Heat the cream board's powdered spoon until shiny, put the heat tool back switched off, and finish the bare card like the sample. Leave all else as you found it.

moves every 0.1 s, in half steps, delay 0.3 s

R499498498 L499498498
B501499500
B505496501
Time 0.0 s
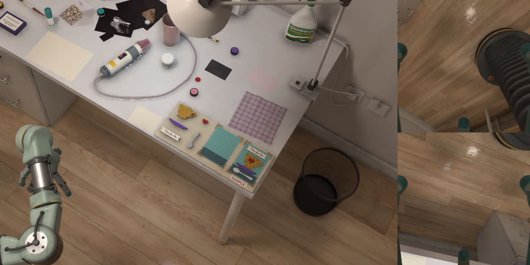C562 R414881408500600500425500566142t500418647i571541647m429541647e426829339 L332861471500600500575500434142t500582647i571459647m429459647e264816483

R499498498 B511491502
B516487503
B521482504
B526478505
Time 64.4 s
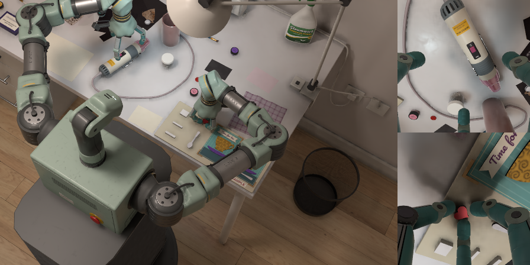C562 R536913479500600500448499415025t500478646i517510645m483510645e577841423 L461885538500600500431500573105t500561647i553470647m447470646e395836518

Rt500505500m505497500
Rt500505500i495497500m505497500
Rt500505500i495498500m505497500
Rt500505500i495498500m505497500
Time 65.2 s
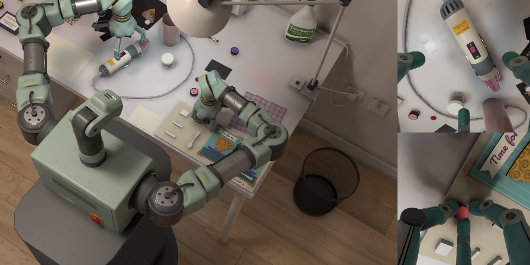C562 R536913479500600500448500415014t500484647i513508647m487507647e577841423 L461885538500600500431500573105t500561647i553470647m447470646e395836518

Rt500506498i497498498m505497497
hold
R501498497i497498498
Rt500503499
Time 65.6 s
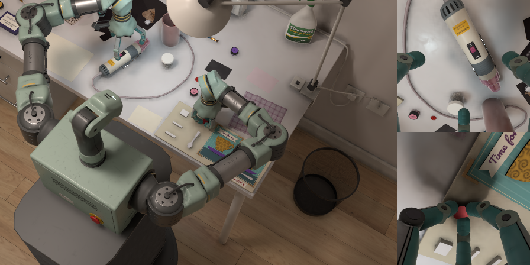C562 R536913479500600500448499415012t500484647i511506647m488507647e577841423 L461885538500600500431500573105t500561647i553470647m447470646e395836518

hold
hold
R501490497
R501482497
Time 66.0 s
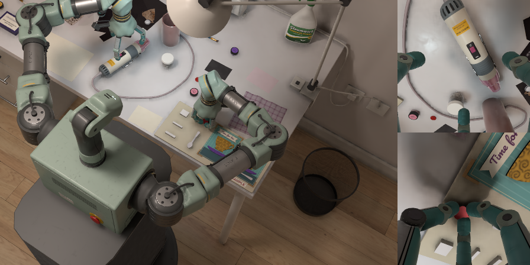C562 R536913479500600500448499415011t500485647i510506647m489507647e577841423 L461885538500600500431500573105t500561647i553470647m447470646e395836518

R499470498
R499468498
R499474498
hold
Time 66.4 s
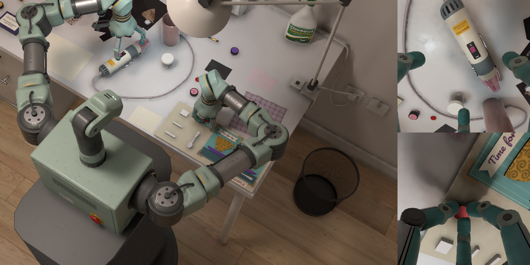C562 R536911479500600500448500415011t500484647i511506647m489507647e577840423 L461885538500600500431500573105t500561647i553470647m447470646e395836518

hold
hold
R515496476
R532496454
